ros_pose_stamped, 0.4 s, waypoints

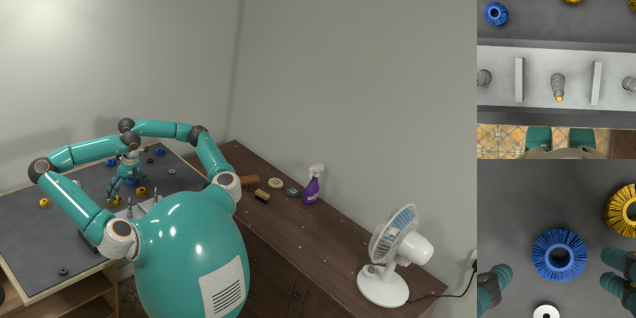R 552 -123 69, -5 -7 -100, -83 56 0, 72, tips 0 -45 146, 12 44 147, -12 44 147. L 317 36 190, 9 -1 -100, -1 -100 1, 126, tips 0 81 142, 12 -80 143, -12 -80 144. Base. Camera -915 769 1323, 57 -61 -56, -67 -73 11
right_pose: {position: {x: 0.5521, y: -0.1230, z: 0.0692}, orientation: {x: 0.469, y: -0.882, z: 0.021, w: 0.038}}
right_gripper: {position: 0.0718}
right_thumb: {thumb_x: 0.0000, thumb_y: -0.0451, thumb_z: 0.1457}
right_index: {index_x: 0.0115, index_y: 0.0438, index_z: 0.1466}
right_middle: {middle_x: -0.0115, middle_y: 0.0438, middle_z: 0.1466}
left_pose: {position: {x: 0.3168, y: 0.0362, z: 0.1904}, orientation: {x: 0.999, y: -0.007, z: 0.046, w: 0.004}}
left_gripper: {position: 0.1261}
left_thumb: {thumb_x: 0.0000, thumb_y: 0.0805, thumb_z: 0.1422}
left_index: {index_x: 0.0115, index_y: -0.0796, index_z: 0.1433}
left_middle: {middle_x: -0.0115, middle_y: -0.0801, middle_z: 0.1436}
base: {forward: 0.0000, left: 0.0000, turn_left: 0.000}

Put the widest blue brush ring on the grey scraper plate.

right_pose: {position: {x: 0.5515, y: -0.1225, z: 0.0667}, orientation: {x: 0.467, y: -0.884, z: 0.017, w: 0.034}}
right_gripper: {position: 0.0711}
right_thumb: {thumb_x: 0.0000, thumb_y: -0.0449, thumb_z: 0.1458}
right_index: {index_x: 0.0115, index_y: 0.0436, index_z: 0.1466}
right_middle: {middle_x: -0.0115, middle_y: 0.0436, middle_z: 0.1466}
left_pose: {position: {x: 0.3165, y: 0.0361, z: 0.1898}, orientation: {x: 0.999, y: -0.002, z: 0.045, w: 0.005}}
left_thumb: {thumb_x: 0.0000, thumb_y: 0.0805, thumb_z: 0.1418}
left_index: {index_x: 0.0115, index_y: -0.0796, index_z: 0.1429}
left_middle: {middle_x: -0.0115, middle_y: -0.0796, middle_z: 0.1428}
base: {forward: 0.0000, left: 0.0003, turn_left: 0.000}
